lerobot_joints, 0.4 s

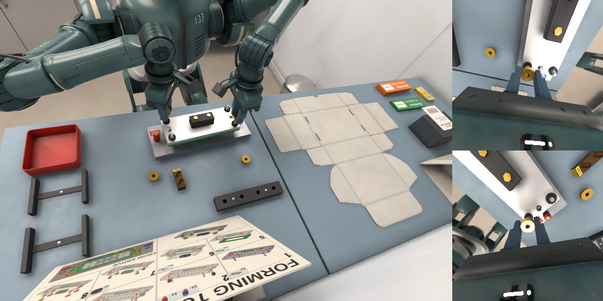R joints 101 40 -75 120 -70 103 -151, 343 -126 953, -1 2 -100, 82 -58 -2, 26. L joints 139 16 -127 99 -44 71 142, 420 64 952, -1 1 -100, -99 11 1, 26. Torso joints 254. Base. Camera 769 -238 1440, -43 36 -83, 45 88 16
{"right_j1.pos": 101.0, "right_j2.pos": 40.4, "right_j3.pos": -75.2, "right_j4.pos": 120.3, "right_j5.pos": -70.4, "right_j6.pos": 103.3, "right_j7.pos": -151.1, "right_grip.pos": 24, "left_j1.pos": 138.9, "left_j2.pos": 15.7, "left_j3.pos": -127.2, "left_j4.pos": 98.6, "left_j5.pos": -43.6, "left_j6.pos": 70.9, "left_j7.pos": 141.9, "left_grip.pos": 24, "t1.pos": 253.5, "forward.pos": 0.0, "left.pos": 0.0, "turn_left.pos": 0.0}

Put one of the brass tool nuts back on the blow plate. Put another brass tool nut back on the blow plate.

{"right_j1.pos": 99.1, "right_j2.pos": 40.8, "right_j3.pos": -74.8, "right_j4.pos": 121.4, "right_j5.pos": -72.3, "right_j6.pos": 102.9, "right_j7.pos": -158.2, "right_grip.pos": 13, "left_j1.pos": 140.7, "left_j2.pos": 14.2, "left_j3.pos": -130.2, "left_j4.pos": 99.4, "left_j5.pos": -41.3, "left_j6.pos": 67.7, "left_j7.pos": 155.4, "left_grip.pos": 14, "t1.pos": 253.5, "forward.pos": 0.0, "left.pos": 0.0, "turn_left.pos": 0.0}
